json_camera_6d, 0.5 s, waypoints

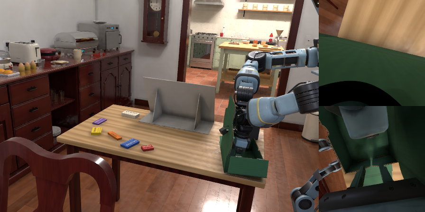R 380 143 1344, -6 95 32, -99 -11 12, 39. L 328 242 1243, -19 93 33, 14 -31 94, 85. Base. Camera 619, 5 -95 -32
{"right": {"position": [0.380, 0.143, 1.344], "rotation": [-0.151, 0.303, -0.941, -0.987, -0.106, 0.124], "gripper": 0.039}, "left": {"position": [0.328, 0.242, 1.243], "rotation": [-0.972, -0.224, 0.067, 0.135, -0.305, 0.943], "gripper": 0.085}, "base": [0.000, 0.000, 0.000]}

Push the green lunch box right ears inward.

{"right": {"position": [0.379, 0.154, 1.349], "rotation": [-0.151, 0.305, -0.940, -0.987, -0.092, 0.129], "gripper": 0.031}, "left": {"position": [0.328, 0.245, 1.243], "rotation": [-0.972, -0.223, 0.067, 0.135, -0.305, 0.943], "gripper": 0.045}, "base": [0.000, 0.000, 0.000]}
